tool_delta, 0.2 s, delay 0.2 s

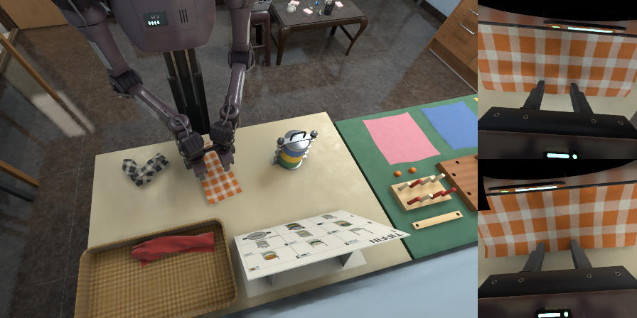R -151 821 420, 0 100 0, 40 0 -92, 44. L -55 822 461, 0 100 0, -39 0 92, 44. Base. Camera 844, 1 86 51, 100 -1 0

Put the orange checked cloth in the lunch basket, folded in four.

R499500510500500500500 L500500510500500500500 B500500500
